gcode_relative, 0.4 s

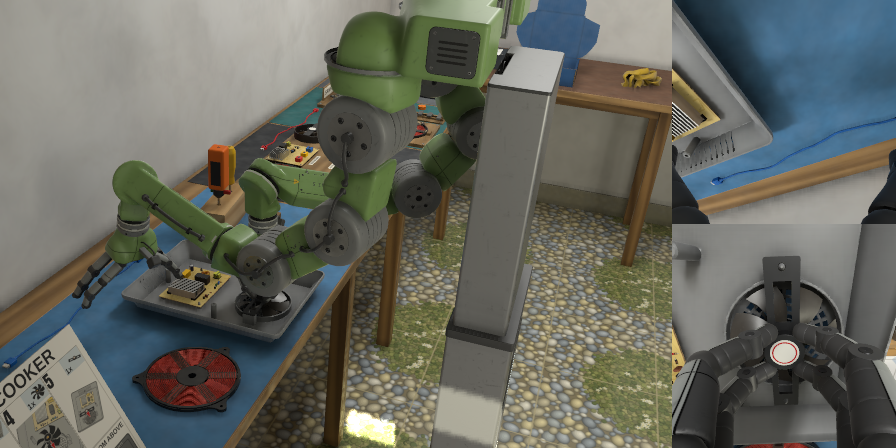R 359 -71 49, -2 0 -100, -100 2 2, 12, tips 19 -12 145, 18 16 146, -18 16 147, -18 -15 146. L 574 100 95, 17 -6 -98, 48 88 3, 126, tips 18 99 128, 18 -100 130, -18 -99 131, -18 100 130. Base. Camera -193 1188 925, 27 -85 -46, -94 -33 6

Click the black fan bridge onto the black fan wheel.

T1 G91 G1 X0.1 Y0.1 Z0.0 A0.0 B0.0 C0.0 S30.4
T1 M100 (thumb) -0.3 -36.6 15.2
T1 M100 (index) 0.0 46.6 23.9
T1 M100 (middle) 0.0 45.7 23.9
T1 M100 (ring) 0.0 -46.1 22.9
T2 G91 G1 X-0.1 Y0.0 Z-0.3
